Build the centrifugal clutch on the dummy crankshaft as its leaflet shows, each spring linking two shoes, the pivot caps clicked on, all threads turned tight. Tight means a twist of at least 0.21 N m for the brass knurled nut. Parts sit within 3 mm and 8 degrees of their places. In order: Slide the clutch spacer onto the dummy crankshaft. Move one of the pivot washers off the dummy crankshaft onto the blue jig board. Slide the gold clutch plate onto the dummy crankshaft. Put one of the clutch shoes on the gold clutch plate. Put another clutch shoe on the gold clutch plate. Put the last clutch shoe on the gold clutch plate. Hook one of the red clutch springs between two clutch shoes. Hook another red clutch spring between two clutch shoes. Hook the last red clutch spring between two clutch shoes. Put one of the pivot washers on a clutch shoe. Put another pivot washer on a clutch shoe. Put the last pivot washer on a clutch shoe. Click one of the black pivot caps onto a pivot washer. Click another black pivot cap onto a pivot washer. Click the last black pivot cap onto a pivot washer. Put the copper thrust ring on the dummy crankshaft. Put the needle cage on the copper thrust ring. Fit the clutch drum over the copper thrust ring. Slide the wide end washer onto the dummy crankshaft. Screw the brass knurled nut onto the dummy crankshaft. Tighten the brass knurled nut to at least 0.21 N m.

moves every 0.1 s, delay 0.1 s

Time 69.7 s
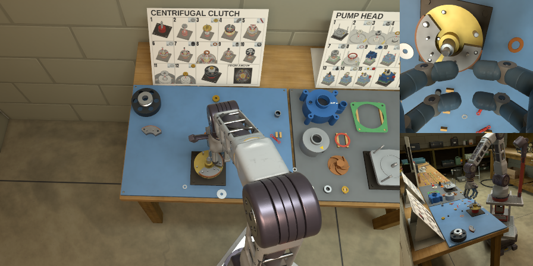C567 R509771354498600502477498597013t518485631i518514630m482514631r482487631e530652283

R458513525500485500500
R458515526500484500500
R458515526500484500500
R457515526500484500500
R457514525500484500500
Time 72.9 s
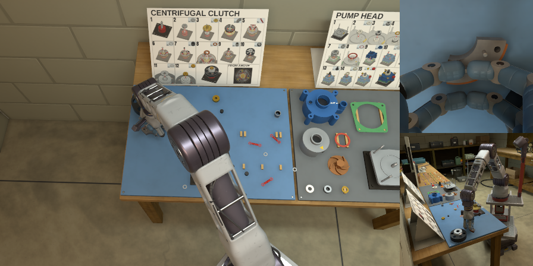C567 R460800384500600500424500565001t518491630i518508630m482507631r482493631e499679321

Rt500514490i500479485m500478483r500522483
hold
Rt500514491i500478485m500478483r500522483
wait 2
R502494498
R505487496500498500500
R513482491500490500500
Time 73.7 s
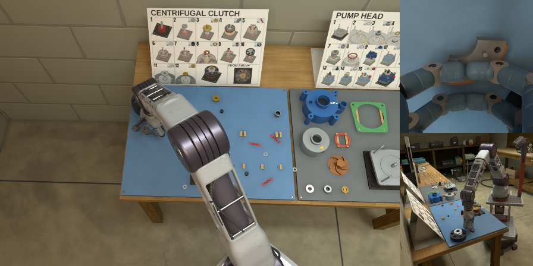C567 R461798384500600500424500565000t518493630i518508630m482505629r482495629e500677320

R520482484500481500500
R524482481500475500500
R525484480500472500500
R526484480500471500500
R526484480499471500500
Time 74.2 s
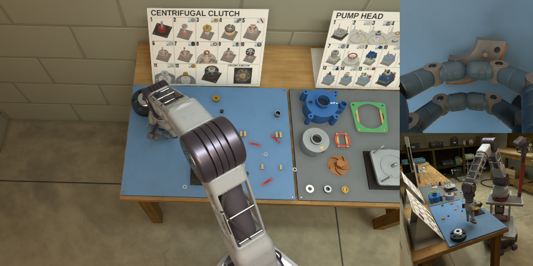C567 R472789375499600500404499530000t518493630i518507630m482505629r482495629e509666309

R525484480499471499500
R525484480500471499500
R526484480500471500500
R526485480499472500500
R525485480499472500500
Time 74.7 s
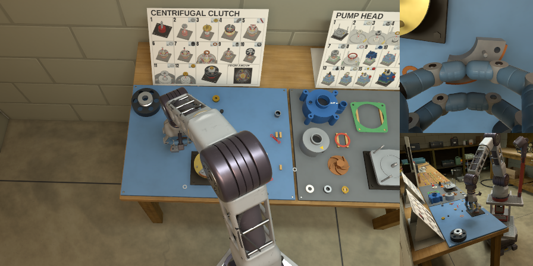C567 R486781364499600500403499476000t518493630i518507630m482505629r482495629e519658297

R525485480500474499500
R523490481500483499500
R519498485500493500500
R512507491
R505512496499500499500
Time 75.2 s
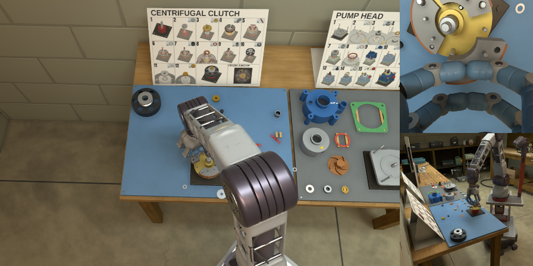C567 R498777355499600500415500447000t518493630i518507630m482505629r482495629e526653288

R501509500499500499500
hold
R500500500
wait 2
R500500500499498502500
R500501500499497503500
